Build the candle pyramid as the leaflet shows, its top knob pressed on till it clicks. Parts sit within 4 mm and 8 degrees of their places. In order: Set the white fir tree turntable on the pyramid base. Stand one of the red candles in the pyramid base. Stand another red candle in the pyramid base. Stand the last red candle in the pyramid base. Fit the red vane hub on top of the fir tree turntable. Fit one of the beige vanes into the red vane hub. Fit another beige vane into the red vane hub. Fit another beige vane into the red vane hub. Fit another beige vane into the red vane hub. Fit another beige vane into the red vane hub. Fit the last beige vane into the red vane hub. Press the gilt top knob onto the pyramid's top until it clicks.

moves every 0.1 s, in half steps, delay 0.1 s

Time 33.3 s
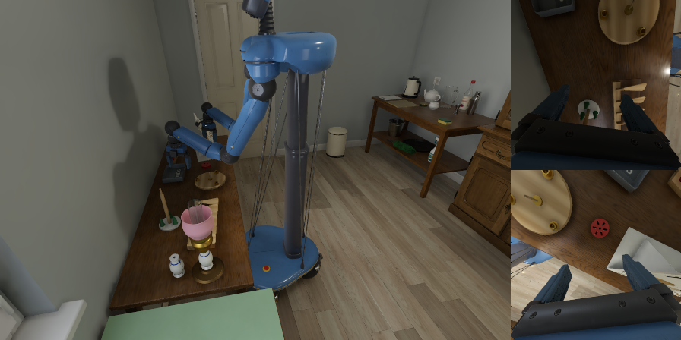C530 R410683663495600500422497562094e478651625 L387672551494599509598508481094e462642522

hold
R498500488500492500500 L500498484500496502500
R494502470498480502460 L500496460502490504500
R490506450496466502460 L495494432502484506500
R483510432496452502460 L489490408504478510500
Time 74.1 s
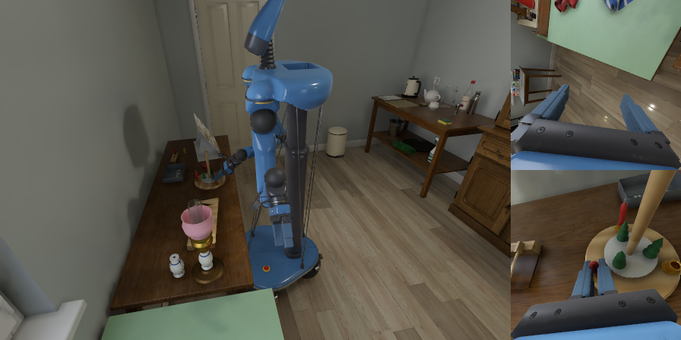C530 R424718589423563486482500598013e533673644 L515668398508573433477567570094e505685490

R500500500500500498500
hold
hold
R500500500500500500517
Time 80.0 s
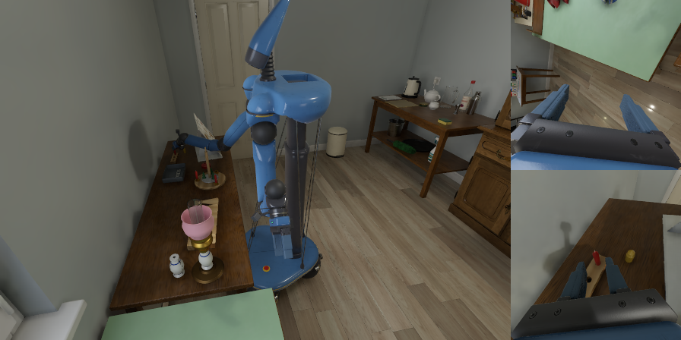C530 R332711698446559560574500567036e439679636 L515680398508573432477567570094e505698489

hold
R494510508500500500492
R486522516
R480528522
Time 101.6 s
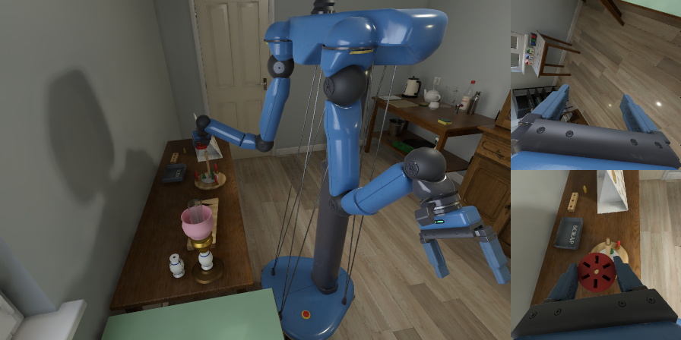C530 R412656585472577557591502542064e503635538 L600618329524574437459567562094e566635415

hold
hold
hold
hold
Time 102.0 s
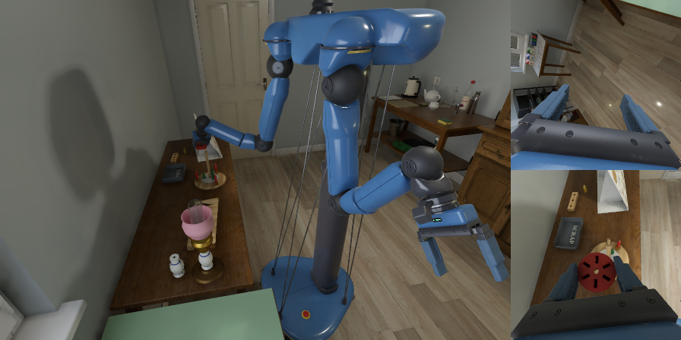C530 R412656586472577557591502542064e503635538 L599618330525573437459567562094e566636415

R496508507500502500500
R489518520500506498500
R485526527499508496500
R484530529499510498500
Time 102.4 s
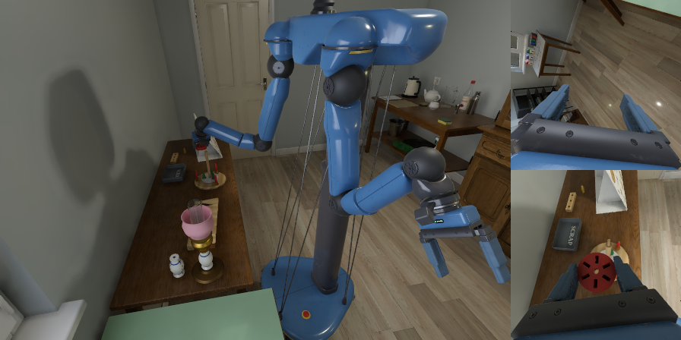C530 R410659588475577558592501539064e501635538 L599618329524574437459567562094e566636415

R492526525500508498500
R500518515500506500500
R503510505
R502502500500500500500
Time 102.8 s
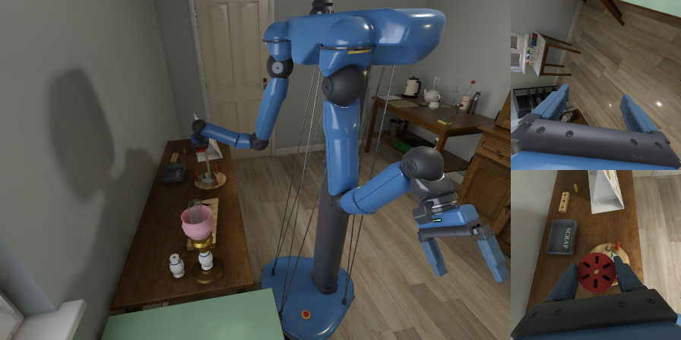C530 R409664593479578559594500534064e498634540 L599618330525573437459567562094e566636415

hold
hold
R501500504
R501500513
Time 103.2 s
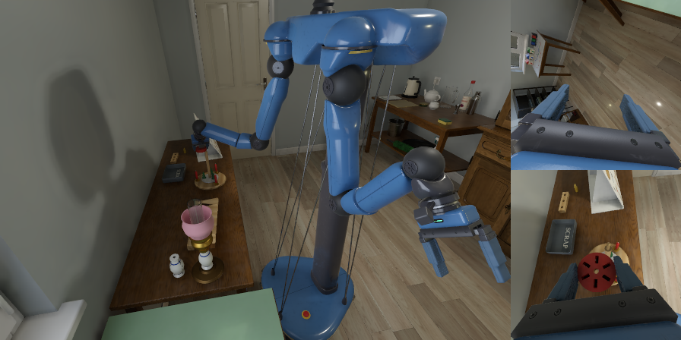C530 R409664592479578559594500534064e498634540 L599618329524573437459567562094e566636415

R506502526
R508502541
R510502550
R509500552
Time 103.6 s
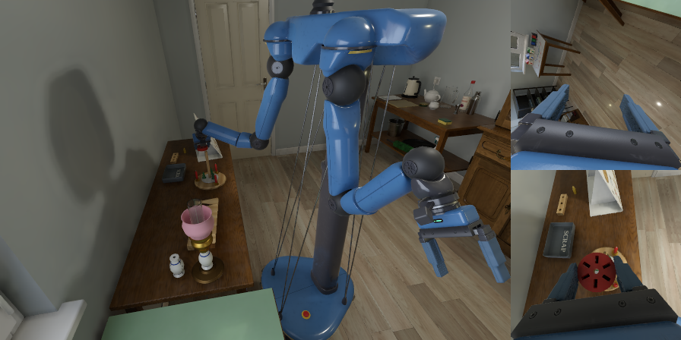C530 R410665599479578559594500534064e498634541 L599618329524573437459567562094e566636415

R509502546
R506502534
R504502517
hold
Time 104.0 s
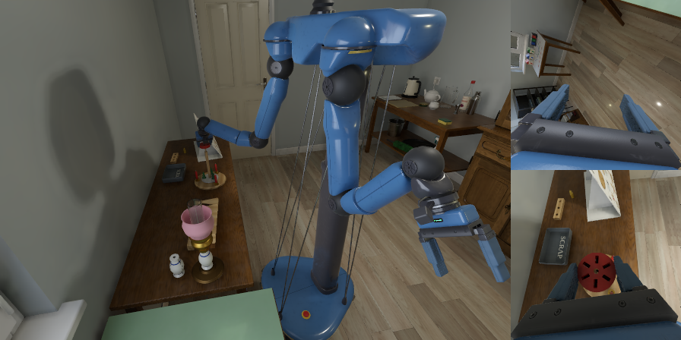C530 R412665608479578559594500534064e497633544 L599618330524573437459567562094e566636415

R500500500
R500500500
R500502500
R500504500
